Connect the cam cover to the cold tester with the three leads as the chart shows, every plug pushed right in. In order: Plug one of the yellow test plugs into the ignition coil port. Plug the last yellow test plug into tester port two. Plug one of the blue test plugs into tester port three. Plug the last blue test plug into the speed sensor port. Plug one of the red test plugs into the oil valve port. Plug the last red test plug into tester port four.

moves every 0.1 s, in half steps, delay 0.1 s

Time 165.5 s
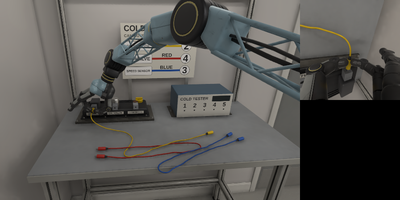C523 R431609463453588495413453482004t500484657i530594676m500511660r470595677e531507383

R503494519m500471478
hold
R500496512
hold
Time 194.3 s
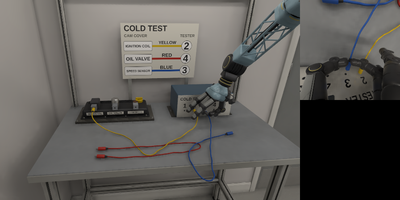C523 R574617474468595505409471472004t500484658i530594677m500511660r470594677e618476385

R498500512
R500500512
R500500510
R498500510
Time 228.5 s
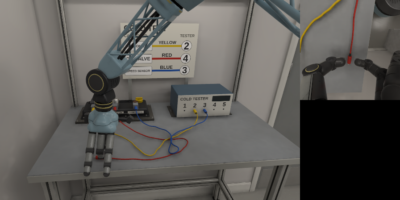C523 R458619400493600498503498400023t500476658i530623658m500522660r470623659e542470370

hold
R500506500500496500500
R500514502500492500500
R500528502500490500500
R500534502500488502500
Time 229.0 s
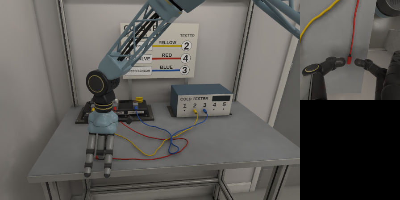C523 R458620400493600498507498400023t500476658i530623658m500522660r470623659e541472371

R500532500
R502522500500496500500
R500512498
R500506498
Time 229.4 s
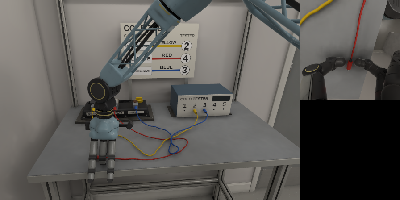C523 R458626400493600497512498401023t500476658i530623658m500522660r470623659e540476373

R500504500
hold
hold
R498502500t500501500m500498500r500502498
R496502499t500505500m500495500
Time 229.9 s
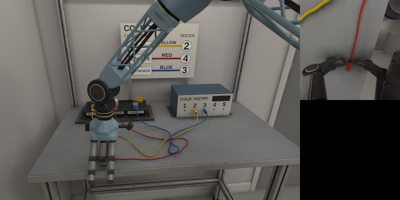C523 R458627400493600497512498401023t500476658i530623658m500522660r470623659e540476373

R496502499
Rm500495500
Rt500503500m500495500
Rt500503500m500495500
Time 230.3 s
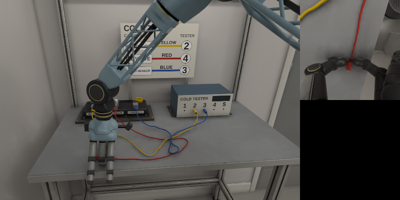C523 R457627400493600497512498401012t500480658i530623658m500516660r470622659e540476373

Rm500495500
Rt500503500m500500501
R500498500t500505497i500499500m500490495r500501499
R500496500t500511493i500496503m500480487r500498502
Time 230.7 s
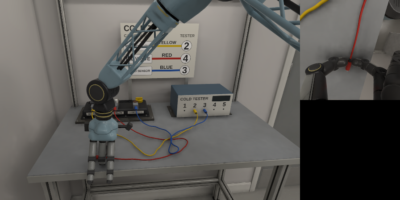C523 R457627400493600497512498401008t500482658i530623659m500514660r470622660e540476373

R500486500t500514491i500493506m500476483r500494505
R500478500t500510494i500492506m500482489r500490507
R500470500t500509496i500492506m500486493r500490508
R500468500t500508496m500488494r500493505
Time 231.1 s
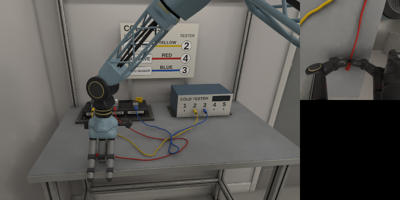C523 R457623400493600497512498401004t500483657i530612667m500511659r470610669e541474372

R500472500i500494504
R500480500i500498501r500499500
R500490500r500498501
Ri500499501r500497502
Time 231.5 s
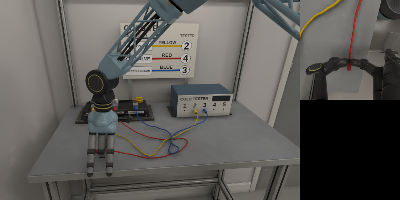C523 R457619400493600497512498401004t500484657i530607671m500511659r470607670e542471371

R500498500i500496502r500495503
hold
R500498500i500499501r500498501
R506488503i500497501r500498501
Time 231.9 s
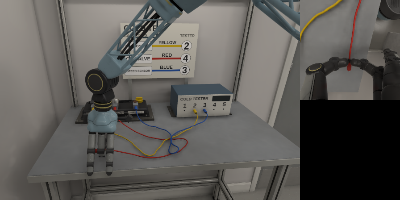C523 R457618400493600497512498401004t500484657i530604672m500511659r470603673e542471371

R517476509500502500500
R543468522498506500500i500502499
R571468534498512502500
R597472549496520501500m500486492r500498501
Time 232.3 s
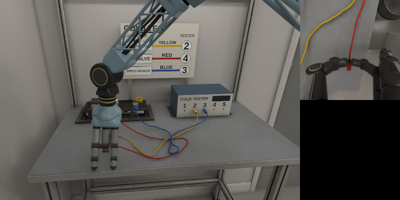C523 R465613404492600497508498400004t500484657i530602674m500511659r470602674e550466371

R610478555494526501500m500487493
R616484558492532501500m500486492
R616488560493536503500
R616490558493538503500t500508495r500499500
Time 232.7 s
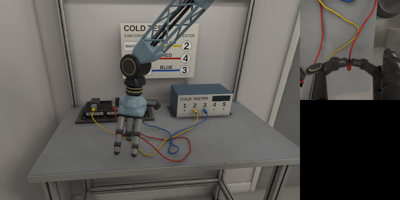C523 R488609415490599495486494401004t500484657i530606672m500511660r470600674e566461373

R614492558493540503500t500510494m500483489
R614494556491540505500t500512493m500481487r500499500
R614496558493542505500t500514492m500478485r500497501e572490504
R614496558493544505500t500515491m500475483r500496501
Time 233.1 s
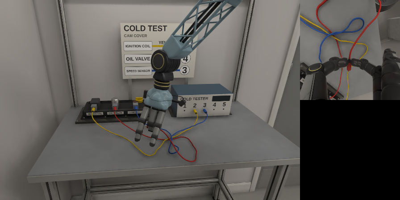C523 R511608427485599494459488410004t500484657i530606672m500511660r470598675e582459375

R610496555493544505500t500517489m500473480r500496501
R612498556495544507500r500498501
R614498558495544507500t500519488m500471479
R612500556497542508500
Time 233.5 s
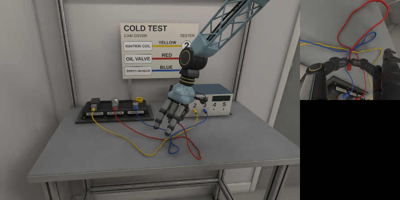C523 R534607438479598495433482428003t500484657i530606672m500511660r470595676e598458375

R610500557497542508500
R612502558497542508500
R614502560499540508500
R612506560499538508500
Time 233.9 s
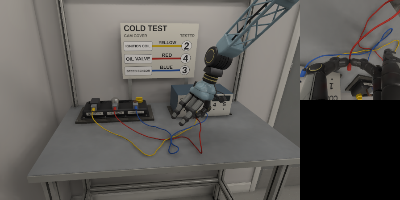C523 R557608450473596500416476451003t500485658i530606672m500511660r470595676e612460375

R611508562499536506500
R611514564501534506500
R607520565501530506500e551532511
R593530562501522504500
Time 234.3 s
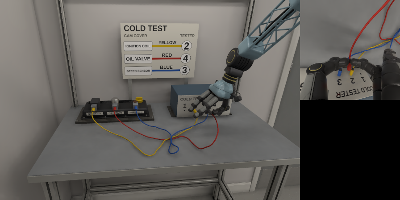C523 R579610463469595507408472472003t500485658i530606672m500511660r470595676e625466377

R569536558502516502500
R540534541
R516526523
R502514511
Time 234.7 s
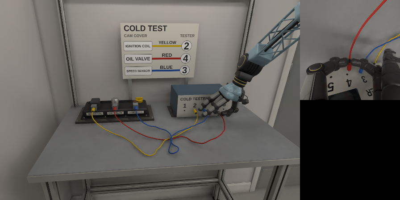C523 R589617472468594509407470479003t500485658i530606672m500511660r470595676e629474381

Rt500515490i500501499m500474482r500498501
R500500502t500512493i500499501m500479487r500494502
Rt500509495m500484490
Ri500502499m500485491r500498501
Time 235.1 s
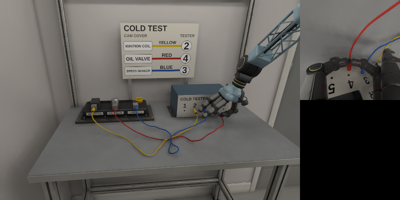C523 R589618473468594510407471479003t500484658i530604673m500511661r470590678e629475382

Rt500509495i500503498r500502499
hold
Rr500503499
hold
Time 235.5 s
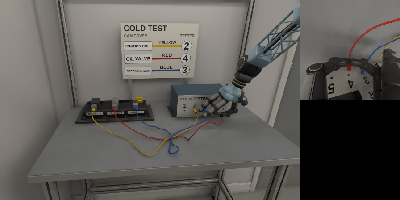C523 R589618473469594510407471479003t500484658i530605672m500511661r470592677e629475382

hold
hold
hold
hold
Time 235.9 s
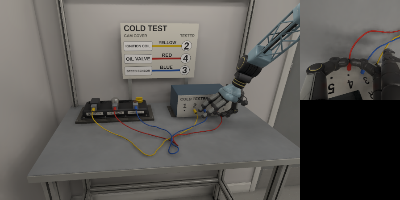C523 R589618473469594510407471479003t500484658i530604673m500511661r470594677e629475382

hold
hold
hold
R499498504
R498498510498500500500
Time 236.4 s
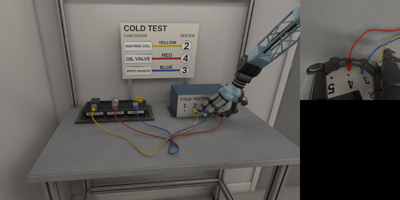C523 R589617473469594510407471479003t500484658i530604673m500511661r470594677e629475382

R498500512
R498500514
R498498512
R498498512500498500500
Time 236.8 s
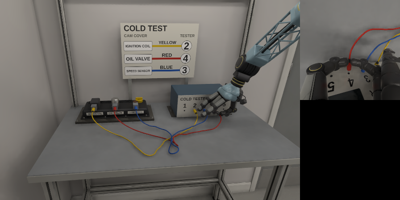C523 R588617476469595509407471479003t500484658i530604673m500511661r470594677e628476383

R498500512
R498500512
R498500512
R498500512
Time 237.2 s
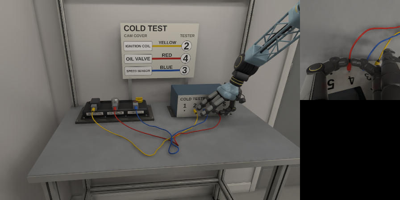C523 R588617478469595508407471478003t500484658i530604673m500511661r470594677e627478385

R498500514t500510494i500503498m500484489r500501499
R500500498t500512493m500480487
Rm500479486
R500498498
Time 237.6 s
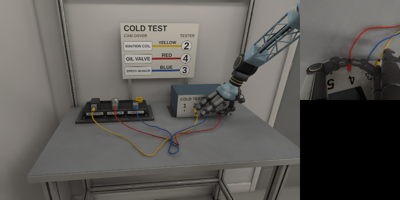C523 R588618478469595509407471478003t500484658i530604673m500511660r470594676e627478385

hold
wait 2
R499498504t500514491m500477484
R499498508t500516490m500475482
R497498508t500518489m500472479
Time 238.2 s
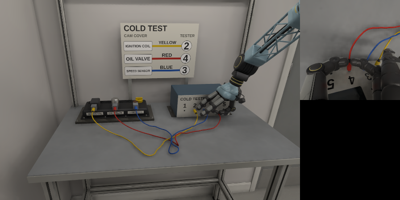C523 R588618478469595508407471478003t500484658i530604673m500511660r470595676e627479385

R497498508t500518488m500471478
R495496507
R491494507
R489494506
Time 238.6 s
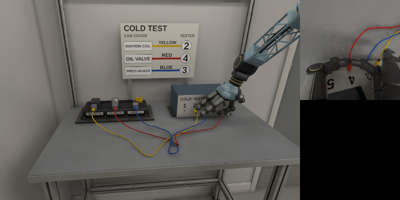C523 R588617479469595508407471478003t500484658i530605673m500511660r470595676e627479385

R489494506500500500500
R490496509
R492496511
R494496513
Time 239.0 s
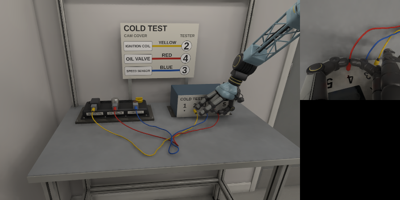C523 R587617479469595508407471479003t500484658i530605673m500510660r470595676e626479385

R493496515
R493496517
R494496513
R494496513
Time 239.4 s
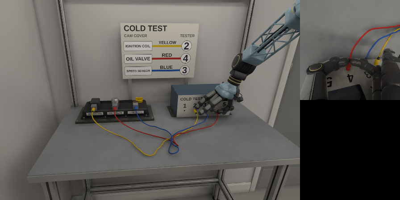C523 R587617480469595508407471479003t500484658i530605673m500510660r470595676e626479386

hold
hold
R497498508t500510494i500502499m500484490
R500498502t500500499i500501500m500499500
R500498500t500499500m500501500
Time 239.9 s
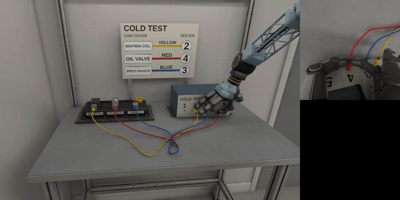C523 R587617480469595508407471479003t500484658i530606672m500510661r470595676e626479386

Rt500499500i500499501
R500496500t500499500m500501500
R503492496t500499500i500501499m500501500r500502499
R505486493t500495500i500503498m500505500r500504498
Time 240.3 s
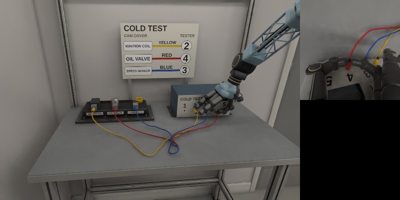C523 R587616480469595508407471478006t500482658i530604673m500512661r470595676e626478385

R506482489t500491499i500511492m500509499r500515492
R505478485t500489500i500513491m500512499r500517491
R504474478t500489500i500515489m500512500r500521487
R504458464t500489502i500511491m500512500r500516489
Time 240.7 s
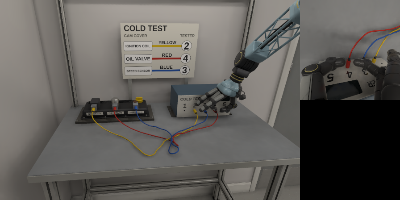C523 R588612477469595508407471478027t500473658i530617664m500523660r470612667e627474382

R504438450t500489502i500507494m500512500r500511491
R505420434t500491502i500505496m500509501r500506495
R504414428t500495500i500505496r500503497
R504418432t500498500r500502498
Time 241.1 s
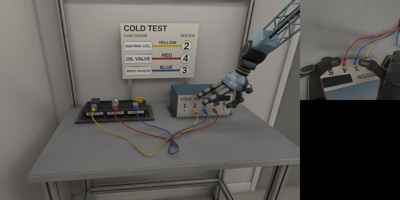C523 R589597465469595509407471478048t500463659i530624658m500534661r470623658e628459370

R502428441i500501499
R503450460i500501499r500501499
R500470478
R500488490
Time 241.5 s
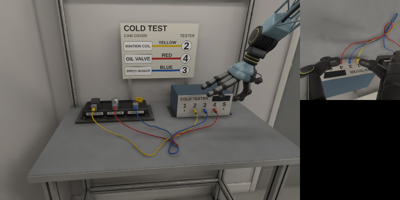C523 R589586456469595509407471478050t500462659i530623658m500535661r470624657e628449360

R500496498
hold
hold
hold
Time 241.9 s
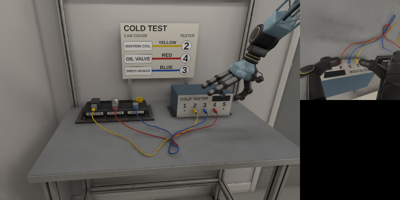C523 R589586456469595508407471478050t500462659i530623658m500535661r470624657e628449360

hold
hold
hold
hold
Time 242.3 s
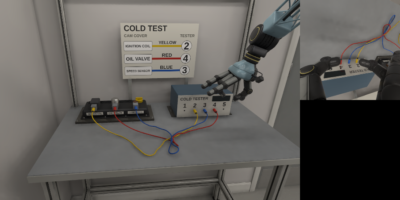C523 R589586456469595508407471478050t500462659i530623658m500535661r470624657e628449360

hold
hold
hold
hold
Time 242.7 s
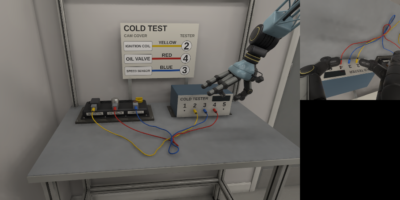C523 R589586456469595508407471478050t500462659i530623658m500535661r470624657e628449360

done
